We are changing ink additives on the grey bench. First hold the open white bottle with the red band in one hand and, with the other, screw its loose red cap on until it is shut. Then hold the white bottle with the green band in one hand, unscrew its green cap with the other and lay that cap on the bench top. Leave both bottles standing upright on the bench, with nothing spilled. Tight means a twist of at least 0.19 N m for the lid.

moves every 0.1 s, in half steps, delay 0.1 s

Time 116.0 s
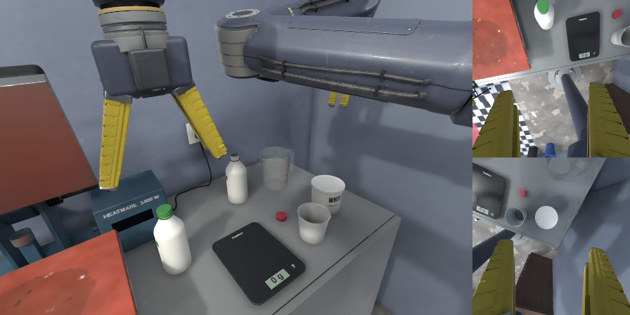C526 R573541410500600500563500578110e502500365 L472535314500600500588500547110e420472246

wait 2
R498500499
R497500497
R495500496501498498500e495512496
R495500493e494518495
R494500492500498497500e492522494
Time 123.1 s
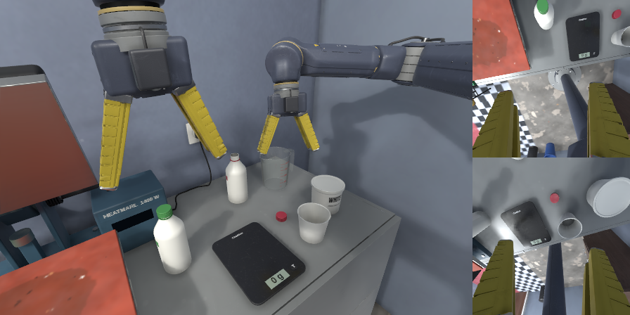C526 R528567388500597478599502511110e614518405 L472535314500600500588500547110e420472246

R514498527519480503500
R512498526517482501500
R509500523514484502500
R507498519513486500500
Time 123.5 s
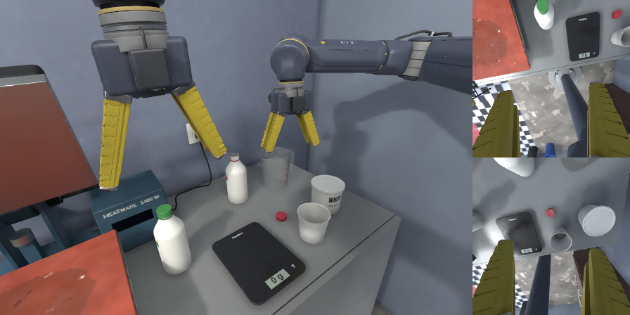C526 R531567394500600491597502526110e617515405 L472535314500600500588500547110e420472246

R505498515510488501500
R507498511507492501500
R505500510506494500500
hold
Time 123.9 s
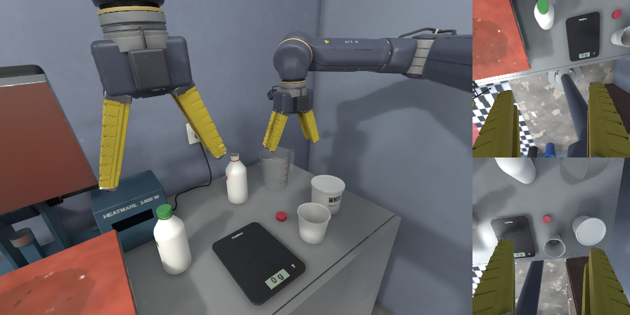C526 R532566398500600498594501534110e618514404 L472535314500600500588500547110e420472246

hold
hold
R497526500500490500492e500502500 L503514524507504504500
R493556496500482500478 L507530548515510507500
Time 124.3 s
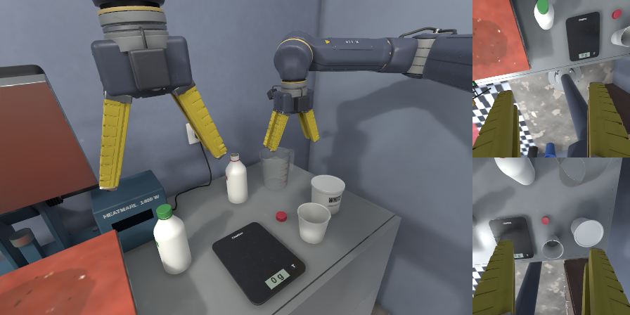C526 R533566398500600500593500536110e618514404 L472535314500600500588500547110e420472246

R490586497500474500500 L510548572521516510500
R487602494500468500465 L511556586525518511500
R485610496500466500500 L512560594528518511500
R485610496500466503472 L513558595529520512500
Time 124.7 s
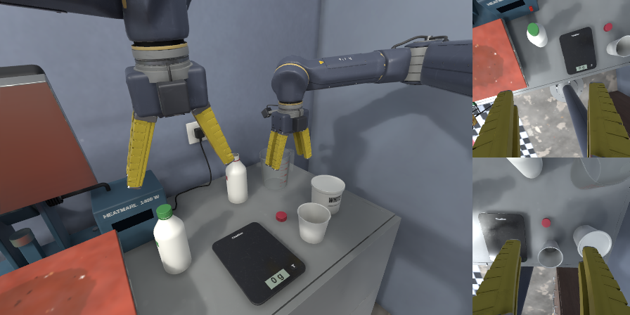C526 R530582398501600500586499552089e616519405 L473543328495599513592500538110e421477254

R485610496500466503500 L513558593532520512500
R485608496502466501489 L515560594532522509500
R487594497502472501500 L513560595533524507500e501574535
R491572495502478501500 L513560595535526506500
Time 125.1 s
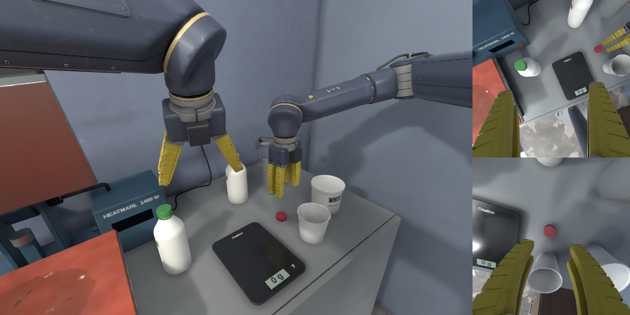C526 R527605397501600500570500571055e611528405 L476556347491594534597500524110e424487264

R496538499502488501500 L513558595536526504500
R496514499 L513558595536526504500
R500502500 L515558594536526501500
R501500498499500502500 L515558594537524500500
